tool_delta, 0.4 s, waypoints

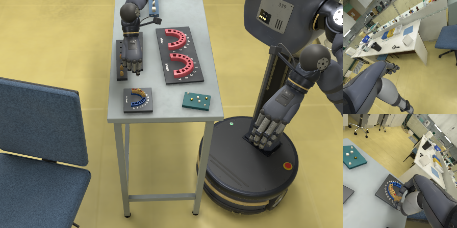R -98 1076 1163, 1 100 -2, 11 -2 -99, 4, tips 15 32 124, 16 58 125, 7 44 69, -10 41 61, -21 40 55. L 287 844 701, 0 100 0, 73 0 69, 96, tips 15 12 123, 21 -106 124, 4 -106 125, -13 -107 122, -28 -104 102. Base. Camera 1178, 2 75 66, 100 -3 0

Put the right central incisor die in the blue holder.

R511542504499502442496t500503500i500497499m500500500r500500500l500500499 B500500500
